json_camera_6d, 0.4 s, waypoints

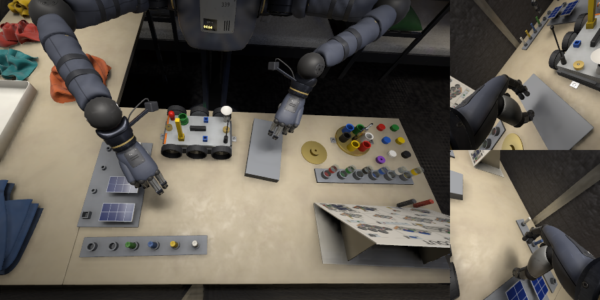R -205 77 615, -6 46 89, 61 72 -33, 67, tips 15 6 125, 24 88 125, 6 89 125, -10 40 66, -22 39 60. L 176 -74 739, -7 46 89, 41 -79 44, 32, tips 15 -23 124, 24 -70 125, 6 -70 125, -10 -40 66, -21 -39 60. Base. Camera 744, 6 -46 -89
{"right": {"position": [-0.205, 0.077, 0.615], "rotation": [0.789, -0.522, 0.324, 0.611, 0.717, -0.334], "gripper": 0.067, "thumb": [0.015, 0.006, 0.125], "index": [0.024, 0.088, 0.125], "middle": [0.006, 0.089, 0.125], "ring": [-0.010, 0.040, 0.066], "little": [-0.022, 0.039, 0.060]}, "left": {"position": [0.176, -0.074, 0.739], "rotation": [-0.907, -0.398, 0.136, 0.415, -0.794, 0.445], "gripper": 0.032, "thumb": [0.015, -0.023, 0.124], "index": [0.024, -0.070, 0.125], "middle": [0.006, -0.070, 0.125], "ring": [-0.010, -0.040, 0.066], "little": [-0.021, -0.039, 0.060]}, "base": [0.000, 0.000, 0.000]}

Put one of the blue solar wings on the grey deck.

{"right": {"position": [-0.296, 0.151, 0.614], "rotation": [0.986, -0.105, 0.127, 0.152, 0.878, -0.453], "gripper": 0.068, "thumb": [0.015, 0.005, 0.125], "index": [0.023, 0.087, 0.125], "middle": [0.006, 0.088, 0.125], "ring": [-0.010, 0.040, 0.066], "little": [-0.021, 0.039, 0.059]}, "left": {"position": [0.176, -0.073, 0.739], "rotation": [-0.907, -0.398, 0.135, 0.415, -0.794, 0.444], "gripper": 0.032, "thumb": [0.015, -0.023, 0.124], "index": [0.024, -0.070, 0.125], "middle": [0.006, -0.070, 0.125], "ring": [-0.010, -0.040, 0.066], "little": [-0.021, -0.039, 0.060]}, "base": [0.000, 0.000, 0.000]}
